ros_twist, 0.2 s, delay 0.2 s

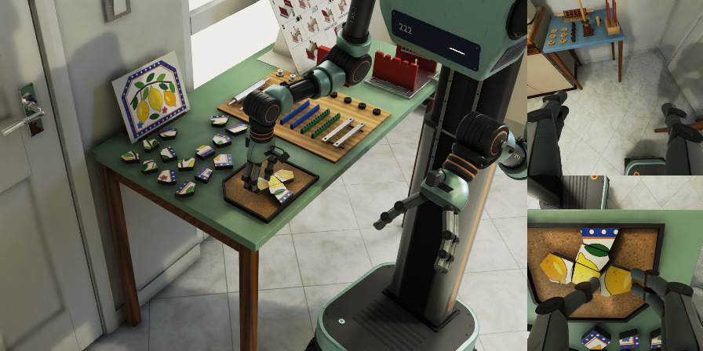R 362 -283 52, -1 0 -100, 97 23 -1, 41, tips 0 -29 145, 12 29 146, -12 29 147. L 470 249 298, 71 1 -70, -6 -100 -8, 126, tips 0 75 145, 12 -74 147, -12 -74 147. Base. Camera 1242 687 1130, -53 -57 -63, -75 67 2

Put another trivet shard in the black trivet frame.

right_twist: {linear: {x: -0.001, y: 0.003, z: -0.021}, angular: {x: 0.01, y: -0.02, z: 0.02}}
right_gripper: {position: 0.026}
right_thumb: {thumb_x: 0.000, thumb_y: 0.000, thumb_z: 0.000}
right_index: {index_x: 0.000, index_y: 0.000, index_z: 0.000}
right_middle: {middle_x: 0.000, middle_y: 0.000, middle_z: 0.000}
left_twist: {linear: {x: 0.000, y: 0.000, z: 0.000}, angular: {x: 0.00, y: 0.00, z: 0.00}}
left_gripper: {position: 0.126}
left_thumb: {thumb_x: 0.000, thumb_y: 0.000, thumb_z: 0.000}
left_index: {index_x: 0.000, index_y: 0.000, index_z: 0.000}
left_middle: {middle_x: 0.000, middle_y: 0.000, middle_z: 0.000}
cmd_vel: {linear: {x: 0.000, y: 0.000}, angular: {z: 0.00}}
